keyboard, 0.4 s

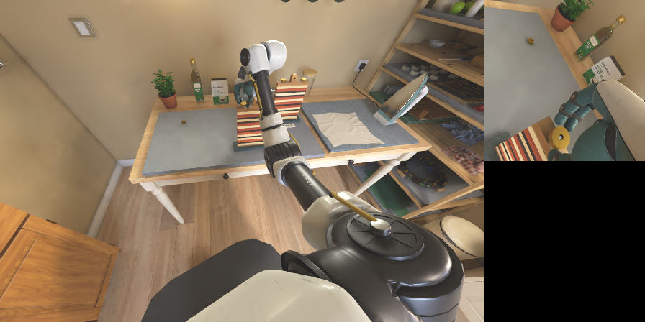R 15 373 622, 2 100 0, -67 1 74, 29, tips 14 24 124, 24 69 126, 7 69 125, -9 40 62, -21 40 56. Base. Head -29 49. Camera 666, 1 78 63, 100 -2 0

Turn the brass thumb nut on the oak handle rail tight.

> r1 q18 j1 x12 thumb 1 5 0 index 0 -8 -1 middle 0 -6 0 ring -1 1 4 little 0 -1 2
